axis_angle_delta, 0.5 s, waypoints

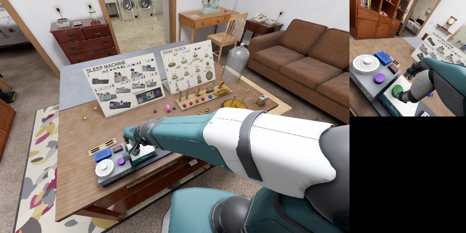R 270 394 134, -9 15 -98, 68 73 5, 46, tips 15 16 125, 24 77 125, 6 77 126. Base. Head 7 50. Camera 17 182 653, 64 8 -76, 12 -99 0

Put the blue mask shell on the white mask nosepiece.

position: 7.0 0.7 2.2; gripper: 3.2; thumb: 0.0 0.6 -0.1; index: 0.0 -0.6 0.0; middle: 0.0 -0.6 -0.1
base: 0.0 0.0 0.0
head: 0.1 0.0
